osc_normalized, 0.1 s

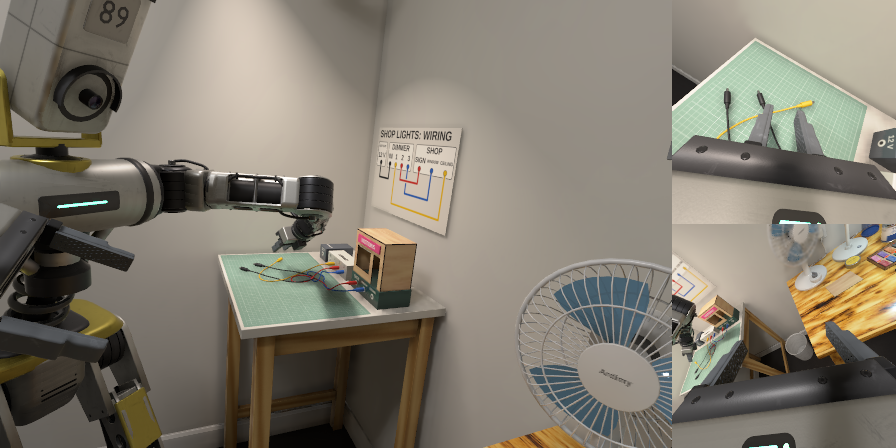R 370 -135 1090, 55 72 -43, 64 -69 -32, 110. L 39 663 898, -73 26 -63, 34 94 0, 30. Base. Camera 704 -347 1256, -41 88 -21, 89 44 9

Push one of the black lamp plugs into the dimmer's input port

[0.000, 0.000, 0.000, 0.000, 0.000, 0.000, -1.00, -0.027, -0.018, -0.018, -0.001, 0.001, 0.127, 0.45, 0.000, 0.000, 0.000]
